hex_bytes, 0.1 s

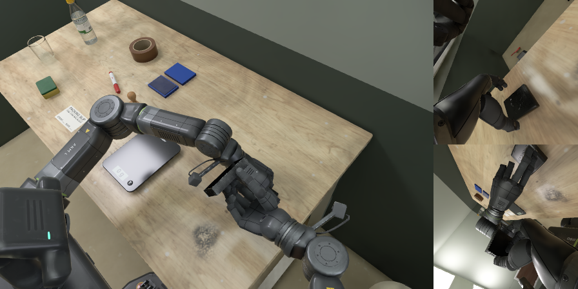R -21 532 298, -60 -54 59, -39 84 38, 37, tips 18 13 126, 22 88 125, 5 43 114, -11 45 115, -20 38 94. L 31 741 365, 17 97 18, -72 -1 70, 83, tips 15 3 124, 24 -96 125, 7 -95 125, -10 -40 66, -21 -40 59. Camera 799, -9 81 58, 99 11 0

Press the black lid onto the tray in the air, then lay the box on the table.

800800800800800800C53800800800800800800800800800800800800800800800800800800800800800217800800800800800800800800800800800800800800800
